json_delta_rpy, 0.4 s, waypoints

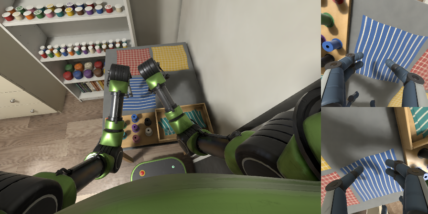R 566 -64 113, -2 0 -100, -94 34 1, 50, tips 0 -34 146, 12 33 147, -12 33 147. L 568 89 112, -2 0 -100, 99 12 -2, 50, tips 0 34 145, 12 -33 147, -12 -33 147. Base. Camera 95 -11 808, 43 -8 -90, -18 -98 0

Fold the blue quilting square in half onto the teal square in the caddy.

{"right": {"position": {"x": 44.9, "y": 43.5, "z": -45.0}, "rotation": {"roll": 0.1, "pitch": -0.2, "yaw": 0.1}, "thumb": {"thumb_x": 0.0, "thumb_y": -0.1, "thumb_z": -0.1}, "index": {"index_x": 0.0, "index_y": -0.1, "index_z": -0.1}, "middle": {"middle_x": 0.0, "middle_y": -0.1, "middle_z": -0.1}}, "left": {"position": {"x": 54.3, "y": 46.3, "z": -46.2}, "rotation": {"roll": 0.4, "pitch": -0.1, "yaw": 0.8}, "thumb": {"thumb_x": 0.0, "thumb_y": -0.7, "thumb_z": -0.1}, "index": {"index_x": 0.0, "index_y": -0.5, "index_z": -0.1}, "middle": {"middle_x": 0.0, "middle_y": -0.1, "middle_z": -0.1}}, "base": {"forward": 0.0, "left": 0.1, "turn_left": 0.0}}
